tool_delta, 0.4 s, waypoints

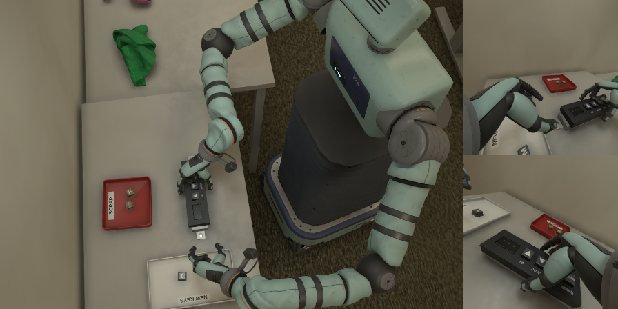R -101 1198 432, 6 92 -39, -99 0 -14, 46, tips 12 0 105, 13 80 106, 5 37 56. L -66 1133 257, -11 64 76, 99 0 14, 29, tips 12 -11 104, 12 -68 105, 5 -37 63. Camera 1239, 0 91 41, 100 0 0

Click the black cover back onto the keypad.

R504501490499499501499t500500500i500499500m500499507 L500500500500501500499t500500500i500500500m500500500
